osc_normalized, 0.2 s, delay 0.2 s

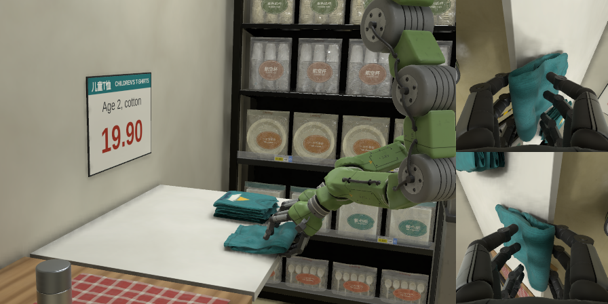R 347 -53 32, 67 12 -73, -74 0 -68, 42, tips 18 -29 146, 18 28 146, -18 28 146, -18 -28 146. L 346 52 32, 67 -12 -73, 74 0 68, 43, tips 18 30 146, 18 -29 146, -18 -29 146, -18 28 146. Base. Camera 55 1399 544, 30 -93 -19, -95 -32 3

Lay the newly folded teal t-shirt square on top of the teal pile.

[-0.010, -0.001, -0.006, 0.004, 0.013, 0.000, 0.40, 0.000, 0.007, 0.002, 0.000, -0.019, -0.002, 0.000, -0.019, -0.002, 0.000, 0.012, 0.002, -0.005, 0.001, -0.005, -0.005, 0.009, 0.000, 0.44, 0.000, -0.021, -0.003, 0.000, 0.023, -0.004, 0.000, 0.023, -0.004, 0.000, -0.023, -0.004, 0.000, 0.000, 0.000]
